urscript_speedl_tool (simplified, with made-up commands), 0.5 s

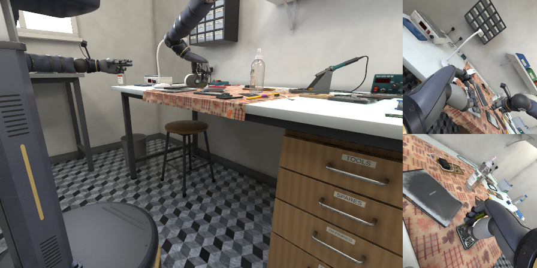R 3 36 1005, 15 99 -1, 99 -15 -2, 3, tips 15 38 124, 25 57 126, 6 54 124, -10 42 56, -22 42 50. L -382 -48 1110, 97 0 -24, -24 0 -97, 35, tips 15 -22 124, 24 -72 125, 6 -72 125, -10 -40 66, -22 -39 59. Base. Camera 856, 0 29 96, 100 0 0

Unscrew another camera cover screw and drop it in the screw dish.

right: speedl(in_tool([0.004, -0.003, 0.003, 0.04, 0.04, -0.10]), a=5)
right: rq_move(255)
right: set_thumb([0.000, 0.000, 0.000])
right: set_index([0.000, 0.000, 0.000])
right: set_middle([0.000, 0.000, 0.000])
right: set_ring([0.000, 0.000, 0.000])
right: set_little([0.000, 0.000, 0.000])
left: speedl(in_tool([0.000, 0.000, 0.000, 0.00, 0.00, 0.00]), a=5)
left: rq_move(163)
left: set_thumb([0.000, 0.000, 0.000])
left: set_index([0.000, 0.000, 0.000])
left: set_middle([0.000, 0.000, 0.000])
left: set_ring([0.000, 0.000, 0.000])
left: set_little([0.000, 0.000, 0.000])
set_base([0.000, 0.000, 0.000])
